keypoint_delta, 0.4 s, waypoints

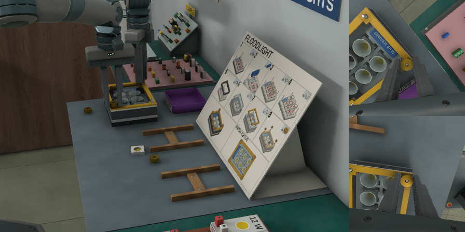R -186 581 1347, 0 100 0, -97 0 -26, 24. L -118 580 1542, 0 100 0, 30 0 96, 24. Base. Camera 657, -1 42 91, 100 2 0

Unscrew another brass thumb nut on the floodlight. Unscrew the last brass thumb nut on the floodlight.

R500500499463499510538499493 L499500500474500472528500528 B500500500
